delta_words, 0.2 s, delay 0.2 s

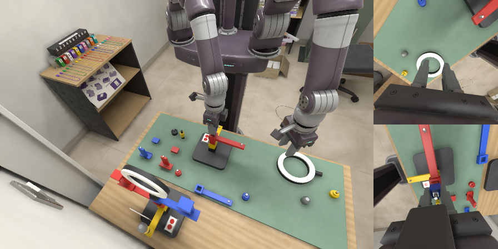R 47 572 427, -1 100 0, -42 0 -91, 24. L 289 561 316, 0 100 -1, -19 0 98, 32. Base. Camera 765, -8 78 62, 99 11 0

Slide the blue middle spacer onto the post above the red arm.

R down 22 away 1 tipaway 0 close 23 L right 0 B500500500
